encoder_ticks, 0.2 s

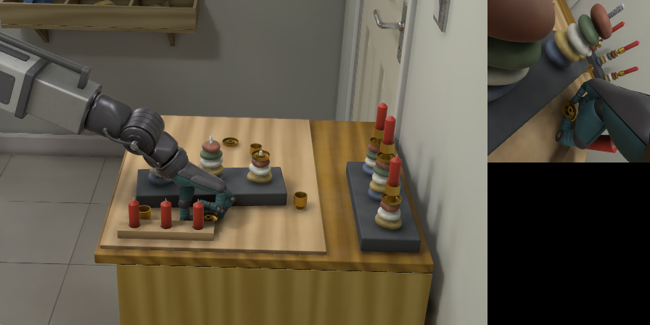R joints 16 70 85 11 -31 -41, 679 -158 806, 6 -27 -96, 97 23 0, 13, tips 17 27 103, 17 76 104, 6 33 81, -8 30 72, -17 31 63. Torso joints 692. Base. Camera 572 -1483 1667, 12 87 -48, 99 -12 3
2226,2848,85,2172,1693,1576,13,17,27,103,17,76,104,6,33,81,-8,30,72,-17,31,63,692,0,0,2048

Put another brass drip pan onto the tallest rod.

2226,2847,85,2168,1689,1578,10,17,28,103,17,73,104,7,32,77,-8,29,68,-16,31,60,692,0,0,2048
